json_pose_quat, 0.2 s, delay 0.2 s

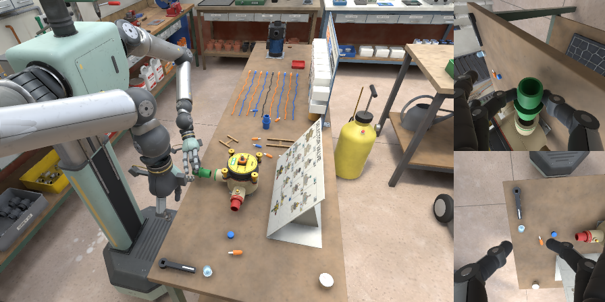R 453 -299 289, 1 0 -100, -1 100 0, 47, tips 0 -33 145, 23 103 129, 0 31 146, -23 100 131. L 375 58 58, 41 -67 -62, -1 67 -74, 27, tips 0 23 144, 23 -77 145, 0 -21 146, -23 -79 145. Base. Camera 725 -681 857, -21 73 -65, 97 23 -5
{"right": {"position": [0.453, -0.299, 0.289], "rotation": [0.003, -0.003, 1.000, 0.001], "gripper": 0.047, "thumb": [0.000, -0.033, 0.145], "index": [0.023, 0.103, 0.129], "middle": [0.000, 0.031, 0.146], "ring": [-0.023, 0.100, 0.131]}, "left": {"position": [0.375, 0.058, 0.058], "rotation": [0.189, -0.090, 0.894, -0.396], "gripper": 0.027, "thumb": [0.000, 0.023, 0.144], "index": [0.023, -0.077, 0.145], "middle": [0.000, -0.021, 0.146], "ring": [-0.023, -0.079, 0.145]}, "base": [0.000, 0.000, 0.000]}

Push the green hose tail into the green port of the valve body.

{"right": {"position": [0.452, -0.299, 0.289], "thumb": [0.000, -0.034, 0.145], "index": [0.023, 0.103, 0.130], "middle": [0.000, 0.032, 0.146], "ring": [-0.023, 0.103, 0.129]}, "left": {"position": [0.384, 0.058, 0.059], "rotation": [0.193, -0.089, 0.893, -0.398], "gripper": 0.012, "thumb": [0.000, -0.005, 0.132], "index": [0.023, -0.078, 0.145], "middle": [0.000, 0.019, 0.124]}}
